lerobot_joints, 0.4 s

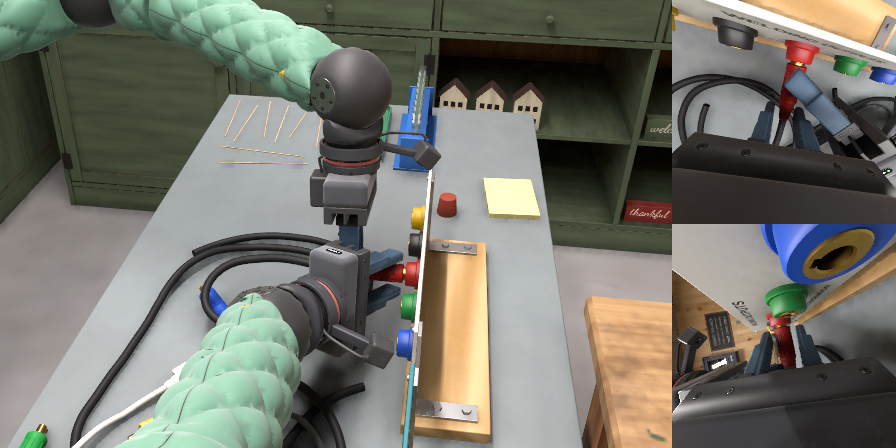R joints -21 109 5 136 -11 -36 16, 696 -386 79, 95 23 -23, -19 -18 -97, 33. L joints 102 -2 -93 83 -71 79 39, 670 -349 81, -10 -17 -98, -70 -69 19, 26. Torso joints 474. Camera 211 -930 625, 50 67 -55, 80 -60 0
{"right_j1.pos": -21.1, "right_j2.pos": 109.3, "right_j3.pos": 5.2, "right_j4.pos": 135.7, "right_j5.pos": -11.2, "right_j6.pos": -36.4, "right_j7.pos": 16.5, "right_grip.pos": 30, "left_j1.pos": 102.4, "left_j2.pos": -2.2, "left_j3.pos": -92.6, "left_j4.pos": 82.6, "left_j5.pos": -70.7, "left_j6.pos": 79.2, "left_j7.pos": 38.5, "left_grip.pos": 24, "t1.pos": 473.9}

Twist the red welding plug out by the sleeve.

{"right_j1.pos": -21.2, "right_j2.pos": 109.3, "right_j3.pos": 5.3, "right_j4.pos": 135.6, "right_j5.pos": -11.2, "right_j6.pos": -36.4, "right_j7.pos": 16.5, "right_grip.pos": 0, "left_j1.pos": 102.4, "left_j2.pos": -2.2, "left_j3.pos": -92.6, "left_j4.pos": 82.5, "left_j5.pos": -70.7, "left_j6.pos": 79.3, "left_j7.pos": 38.4, "left_grip.pos": 0, "t1.pos": 473.9}
